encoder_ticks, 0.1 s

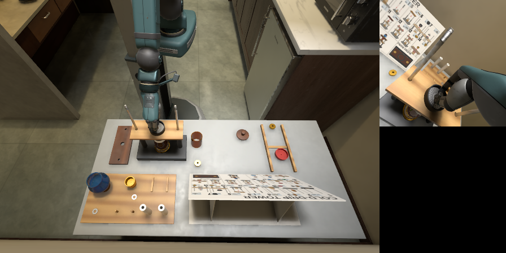R joints 84 22 128 -7 -2, 128 -482 206, -2 -1 -100, 14 -99 1, 0, tips 16 37 124, 16 59 125, 7 44 63. Torso joints 637. Base. Camera 336 -812 787, -12 52 -85, 97 22 -1
2999,2296,3503,1967,2024,0,16,37,124,16,59,125,7,44,63,637,0,0,2048

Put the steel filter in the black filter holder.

2999,2296,3503,1967,2024,0,16,36,124,16,60,125,7,44,63,637,0,0,2048
